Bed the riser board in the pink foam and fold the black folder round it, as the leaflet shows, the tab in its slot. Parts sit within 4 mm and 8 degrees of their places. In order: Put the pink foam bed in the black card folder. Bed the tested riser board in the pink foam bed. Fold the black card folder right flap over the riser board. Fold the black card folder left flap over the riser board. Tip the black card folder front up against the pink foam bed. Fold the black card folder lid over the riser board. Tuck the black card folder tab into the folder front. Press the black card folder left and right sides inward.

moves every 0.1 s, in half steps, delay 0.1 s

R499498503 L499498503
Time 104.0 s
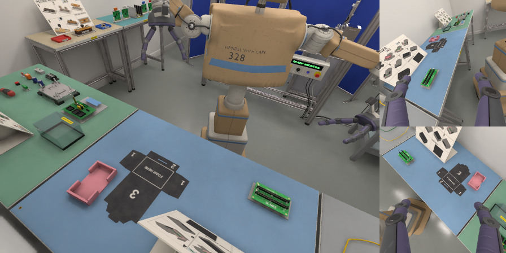C544 R480575409510586450403497476126t500426646i500574647e446526492 L637616368410543493508533594126t500575646i500426647e706579430

R499492503e506488504 L499492503
R499478503e514468512 L499478503e490502491
R500466504e515452515 L499464503e486500486
R500464504e514450512 L500464504e484494487
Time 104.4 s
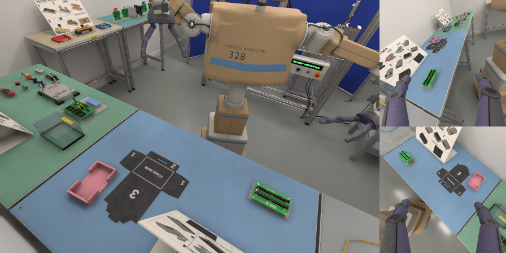C544 R480572409510586451403497476126t500426646i500574647e448523493 L637613368410543493508533594126t500575646i500426647e705579430

R499474503e510462509 L499474503e486496486
Re509480505 L499488503e486506488
hold
hold
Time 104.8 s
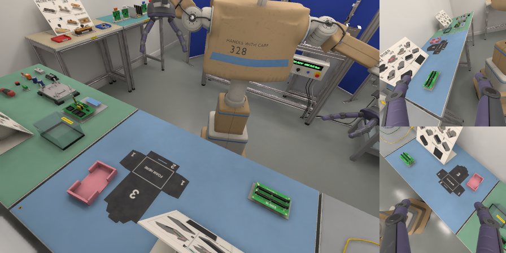C544 R480568409510586451403497476126t500426646i500574647e450515496 L637610368410543493508533594126t500575646i500426647e703579428

hold
hold
B501499498
B507493490
B516483479
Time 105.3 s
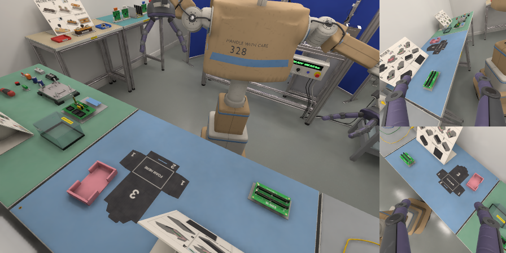C544 R480568410510586450403497476126t500426646i500574647e450516496 L637610368410543493508533594126t500575646i500426647e702579427

B524474467
B532466456
B537461450
B540457445
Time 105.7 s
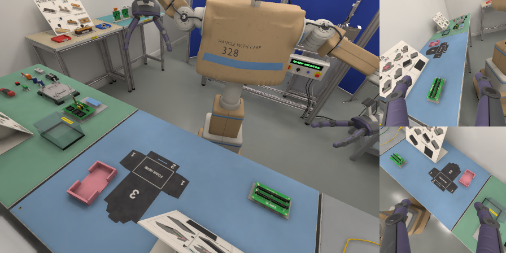C544 R462568410505586450401497485126t500426646i500574647e440516499 L615610354410543501517533593126t500575646i500426647e685580407

B540455443
B539457445
B535462451
B530468459
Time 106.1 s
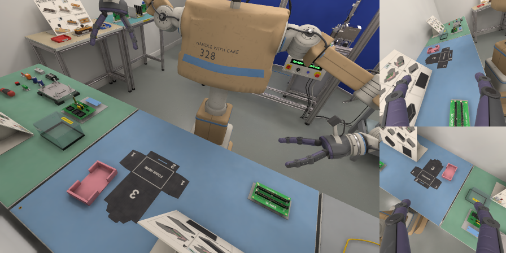C544 R432568414497586450400497501126t500426646i500574647e426516506 L574610334411543516532533589126t500575646i500426647e653579376

B522477470
B512487483
hold
hold
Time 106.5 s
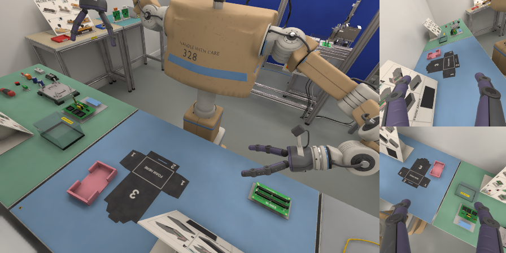C544 R415568419493586450401498510126t500426646i500574647e418516511 L548610326413543524540533586126t500575646i500426647e632579361

hold
L496498500
hold
hold
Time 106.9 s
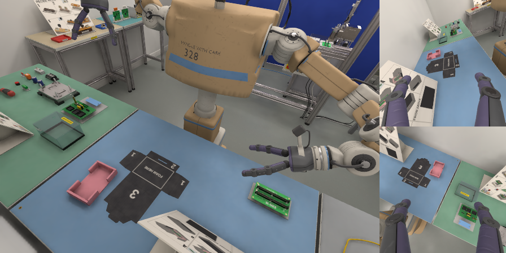C544 R416568420492586450401497511126t500426646i500574647e418516511 L550610326413543524540533586126t500575646i500426647e631579360

hold
hold
hold
R501498502
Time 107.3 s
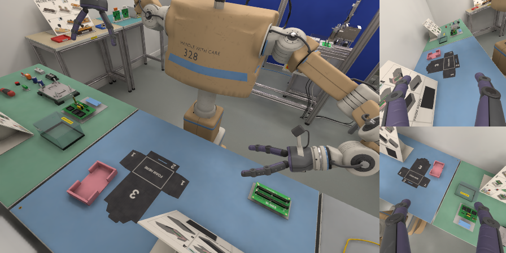C544 R416568420492586450401497510126t500426646i500574647e418516511 L549609327413543524540533586126t500575646i500426647e631579360

hold
R498498501498502496500
R498498496495508493500
R496500491493514488500
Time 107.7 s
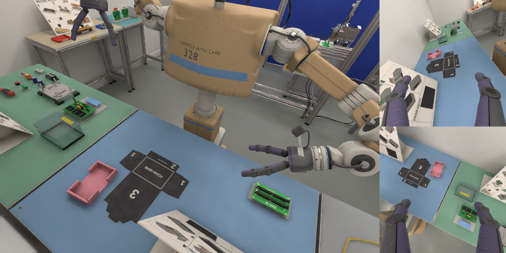C544 R416568419493586450401498511126t500426646i500574647e417516511 L549610326413543524540533586126t500575646i500426647e631579360

R496500484490518480500
R492500480485524474500
R489502474482530466500e474532500
R490502470480536458500
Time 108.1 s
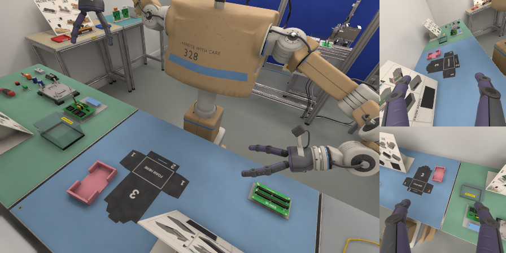C544 R415568415497583444404513524126t500426646i500574647e414520511 L549610326413543524540533586126t500575646i500426647e631579360

R488502466480542452500
R486504460480546446500
R484506457479548439500e464556491
R483508453480552430500e464562491
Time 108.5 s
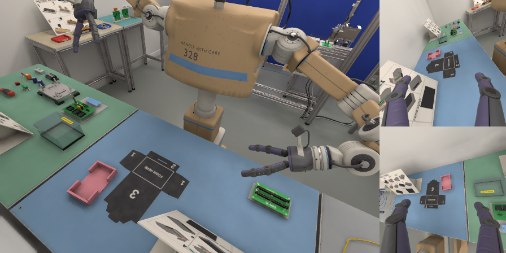C544 R412569407506573432425548546126t500426646i500574647e406529510 L549610326413543524540533586126t500575646i500426647e631579360

R481510449480554422500e463570485
R480516446483556412500e464578480
R479522444486558404500e466586475
R480528441487558397500e470594469
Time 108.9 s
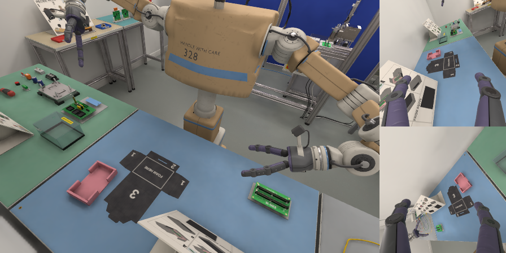C544 R408571395514557419485582555126t500426646i500574647e399543507 L549610326413543524540533586126t500575646i500426647e631579360

R484532440489558392500
R487540438493556386500
R492548438497556378500e489600459
R500556437499552377500e498596453
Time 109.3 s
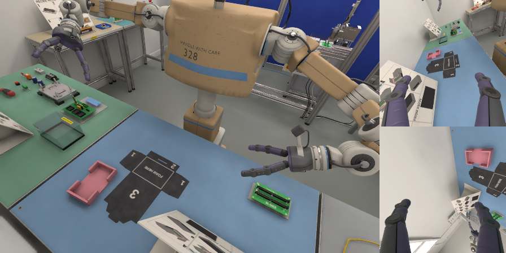C544 R404578382516538409569562538126t500426646i500574647e393564500 L549610327413543524540533586126t500575646i500426647e631579360

R508564436501550372500e505600450
R517570437503546373500e514598444
R530576436505544368500e522598439
R540576440508542373500e530590438
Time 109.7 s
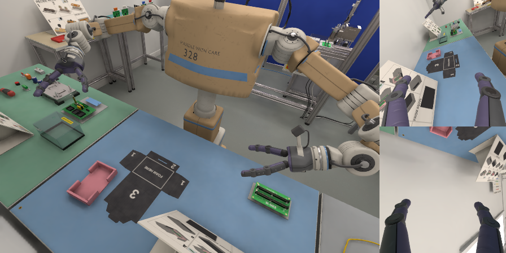C544 R404592367511525404597476505126t500426646i500574647e394584490 L549610326413543524540533586126t500575646i500426647e631579360

R546578444511542376500e536584440
R546580450512544378500e542576439
R541582459514548384500e544568445
R534580468516550394500e545558451
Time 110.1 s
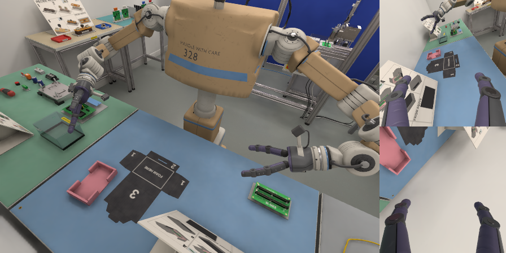C544 R413610354504525403535409478126t500426646i500574647e401602478 L549610326413543524540533586126t500575646i500426647e632580360

R531580476518552397500e547552452
R531576485516554404500e548544458
R532570493516554413500e545538462
R536568498514552420500e546534464
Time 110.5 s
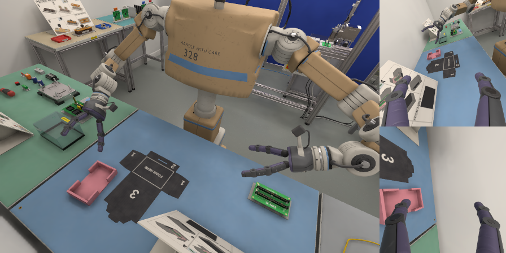C544 R419627348491538408454416470126t500426646i500574647e411613469 L549610326413543524540533586126t500575646i500426647e632579361

R535562501513550427500e544530466
R533554506512550434500e540524470
R527548513510550442500e535522475
R518540518510548450500e531518481
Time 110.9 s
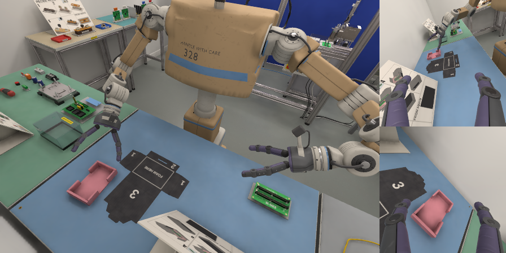C544 R426642348484553417410457490126t500426646i500574647e420619462 L549610326413543524540533586126t500575646i500426647e632579361

R507532523509544459500e527512487
R499528524508540466500e520508492
R493524525508536473500e515508494
R490518524507530480500e511506495
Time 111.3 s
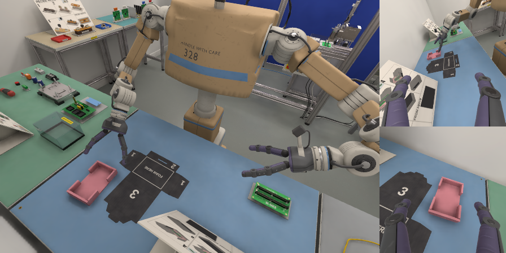C544 R429650353477565427403488521126t500426646i500574647e425622460 L550610326413543524540533586126t500575646i500426647e632579361

R491512521505524485500e507504497
R494508516502518490500
R496504510502510495500
R496500506501504497500
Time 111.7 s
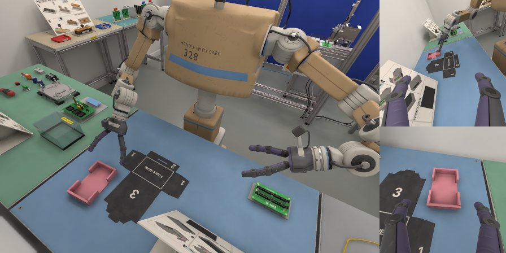C544 R427654357472570434407499538126t500426646i500574647e427623460 L549610326413543524540533586126t500575646i500426647e632579360

hold
hold
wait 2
R500496504
R500494504
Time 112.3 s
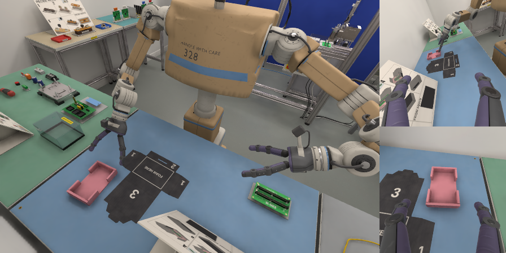C544 R427654357472571435408500540126t500426646i500574647e427624460 L549610326413543524540533586126t500575646i500426647e632579360

hold
hold
R499498503
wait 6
R491516484t500505500i500495500
R482534466498502501500
